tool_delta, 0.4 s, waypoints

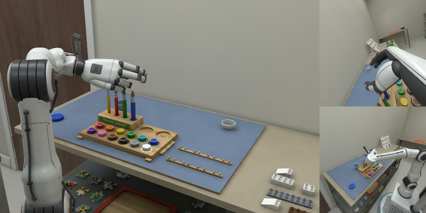R -97 442 1278, 65 47 59, 73 -19 -65, 68, tips 21 22 177, 33 111 179, 9 111 178, -14 57 94, -31 55 84. Base. Camera 677, 0 41 91, 100 -1 0

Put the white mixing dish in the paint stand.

R517583581527467470501t500500500r500500499l501500500
